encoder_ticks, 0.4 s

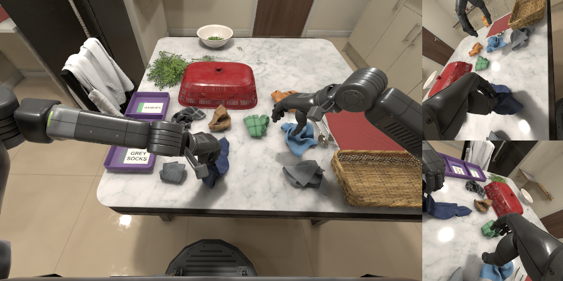R joints 52 60 -48 113 69 -67 11, 464 -232 208, 0 0 -100, 82 57 0, 57, tips 15 11 124, 21 82 125, 4 83 125, -13 83 122, -27 85 109. L joints 86 34 -108 121 44 -48 56, 376 7 130, 0 0 -100, -64 76 0, 0, tips 17 -46 122, 20 -60 126, 3 -57 125, -13 -51 122, -28 -54 109. Torso joints 321. Base. Head 0 52. Camera 78 -1 644, 60 0 -80, 0 -100 0
2642,2729,1498,3339,2829,1291,2169,57,15,11,124,21,82,125,4,83,125,-13,83,122,-27,85,109,3032,2431,817,3422,2554,1497,2680,0,17,-46,122,20,-60,126,3,-57,125,-13,-51,122,-28,-54,109,321,0,0,2048,2049,2639

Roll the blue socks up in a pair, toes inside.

2641,2729,1497,3339,2829,1292,2169,56,15,11,124,21,82,125,4,83,125,-12,83,122,-28,84,109,2908,2499,793,3478,2332,1509,2748,0,19,-69,109,20,-40,118,4,-48,121,-13,-52,122,-28,-54,109,321,0,0,2048,2047,2638
